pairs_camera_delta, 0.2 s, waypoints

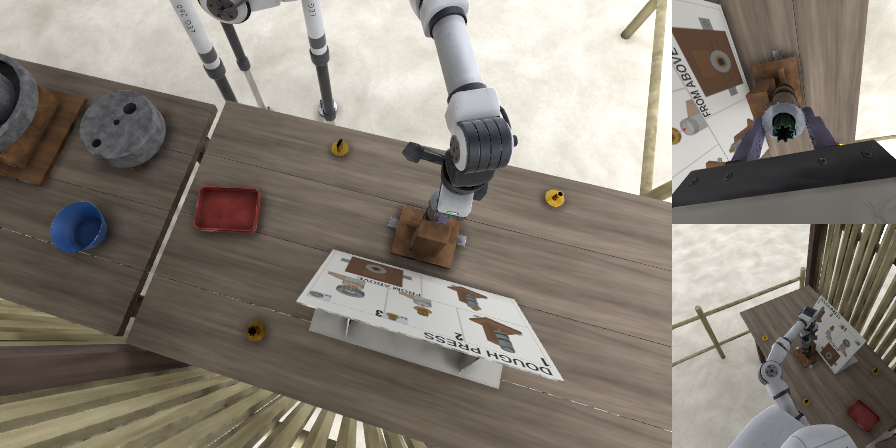R 203 -40 724, 6 28 96, 25 -93 26, 53. Base. Camera 901, -6 -28 -96

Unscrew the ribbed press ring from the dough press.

position x=-1 y=+0 z=+0 rotation rx=-1.3 ry=-8.2 rz=-26.7 grip=-10 | base forward=+0 left=+0 turn_left=+0.0
